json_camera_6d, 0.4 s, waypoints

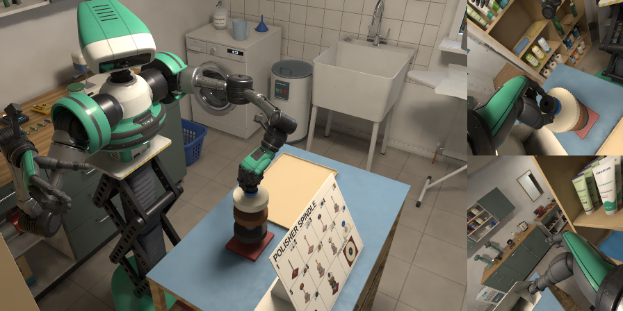R -350 61 884, 95 26 15, -4 61 -79, 96, tips 15 -12 123, 21 106 124, 4 106 125, -13 107 122, -28 104 102. L 55 90 1259, 1 81 58, 83 -33 44, 22, tips 15 -22 124, 15 -73 126, 6 -45 63, -10 -43 56, -22 -42 51. Base. Camera 1076, -2 -81 -58
{"right": {"position": [-0.350, 0.061, 0.884], "rotation": [0.298, -0.749, -0.592, -0.043, 0.609, -0.792], "gripper": 0.096, "thumb": [0.015, -0.012, 0.123], "index": [0.021, 0.106, 0.124], "middle": [0.004, 0.106, 0.125], "ring": [-0.013, 0.107, 0.122], "little": [-0.028, 0.104, 0.102]}, "left": {"position": [0.055, 0.090, 1.259], "rotation": [-0.554, -0.477, 0.682, 0.832, -0.332, 0.444], "gripper": 0.022, "thumb": [0.015, -0.022, 0.124], "index": [0.015, -0.073, 0.126], "middle": [0.006, -0.045, 0.063], "ring": [-0.010, -0.043, 0.056], "little": [-0.022, -0.042, 0.051]}, "base": [0.000, 0.000, 0.000]}

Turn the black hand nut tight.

{"right": {"position": [-0.350, 0.061, 0.884], "rotation": [0.299, -0.749, -0.591, -0.043, 0.608, -0.793], "gripper": 0.096, "thumb": [0.015, -0.012, 0.123], "index": [0.021, 0.106, 0.124], "middle": [0.004, 0.106, 0.125], "ring": [-0.013, 0.107, 0.122], "little": [-0.028, 0.104, 0.102]}, "left": {"position": [0.056, 0.090, 1.259], "rotation": [-0.966, -0.139, 0.217, 0.257, -0.569, 0.781], "gripper": 0.027, "thumb": [0.016, -0.018, 0.124], "index": [0.015, -0.076, 0.126], "middle": [0.006, -0.045, 0.063], "ring": [-0.010, -0.043, 0.056], "little": [-0.021, -0.041, 0.051]}, "base": [0.000, 0.000, 0.000]}
